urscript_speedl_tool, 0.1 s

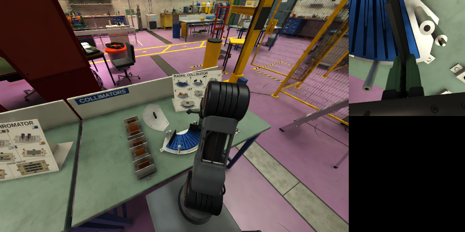R 181 591 494, 1 100 1, 27 -1 96, 4. Base. Camera 675, 0 71 71, 100 0 0

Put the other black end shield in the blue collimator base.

speedl(in_tool([0.000, 0.000, 0.024, 0.00, 0.00, 0.00]), a=5)
rq_move(255)
set_base([0.000, 0.000, 0.00])
